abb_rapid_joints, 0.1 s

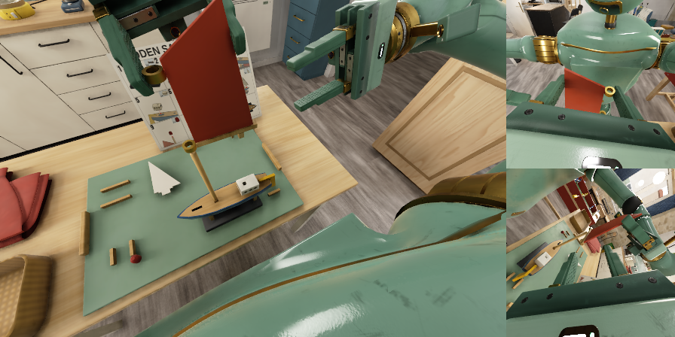R joints 125 93 -100 132 -36 64 23, 343 -193 349, 1 97 -26, 27 24 93, 50. L joints 125 -3 -102 61 -60 154 4, 345 -51 412, -94 -4 -33, 3 98 -19, 86. Torso joints 248. Base. Camera 167 -31 488, 48 -23 -84, -44 -90 0
T_ROB_R: MoveAbsJ [124.6,92.9,-99.8,132.4,-35.9,64.2,22.7], vmax, fine, tool0;
T_ROB_R: g_MoveTo 49.7;
T_ROB_L: MoveAbsJ [125.4,-3.0,-102.0,60.5,-59.5,153.9,4.5], vmax, fine, tool0;
T_ROB_L: g_MoveTo 85.7;
Set_torso [248.3];
Set_base [0.0,0.0,0.0];

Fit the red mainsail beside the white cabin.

T_ROB_L: MoveAbsJ [125.1,-3.1,-101.9,60.3,-60.3,154.5,3.8], vmax, fine, tool0;
T_ROB_L: g_MoveTo 75.8;
